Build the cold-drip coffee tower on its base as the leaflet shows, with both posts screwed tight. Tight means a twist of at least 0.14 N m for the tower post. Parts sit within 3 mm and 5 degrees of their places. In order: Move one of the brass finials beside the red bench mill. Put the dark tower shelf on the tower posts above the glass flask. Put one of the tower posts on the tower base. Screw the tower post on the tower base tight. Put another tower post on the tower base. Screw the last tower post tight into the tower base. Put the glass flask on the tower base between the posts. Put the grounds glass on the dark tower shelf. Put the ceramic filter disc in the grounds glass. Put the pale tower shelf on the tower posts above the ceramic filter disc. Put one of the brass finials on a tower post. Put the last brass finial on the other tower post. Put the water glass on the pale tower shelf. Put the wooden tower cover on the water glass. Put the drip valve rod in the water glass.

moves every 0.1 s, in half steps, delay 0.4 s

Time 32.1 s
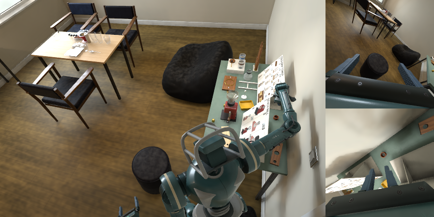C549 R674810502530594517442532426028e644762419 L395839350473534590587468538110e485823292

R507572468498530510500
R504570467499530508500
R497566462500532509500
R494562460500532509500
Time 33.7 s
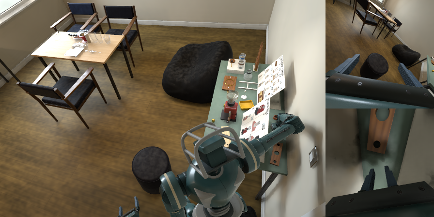C549 R669859465511599498401511507028e644751417 L395839350473534590587468538110e485823292

R469506442501524507500
R475512454502520505500
R480514461502516505500
R484512467500514504500
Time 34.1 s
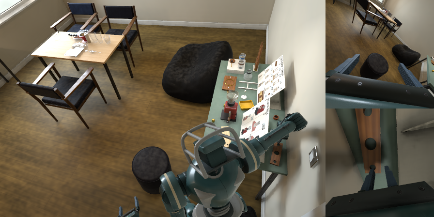C549 R661859449505600498405505530028e643741415 L395839350473534590587468538110e485823292

R489508480501508503500
R497502492
hold
hold
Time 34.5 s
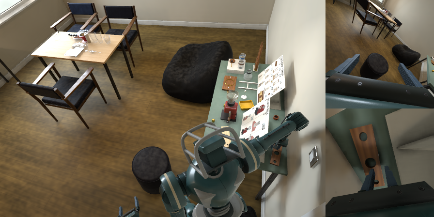C549 R656862438500600500411500545028e643737413 L395839350473534590587468538110e485823292

hold
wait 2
R500516496
R500532491
R499536493
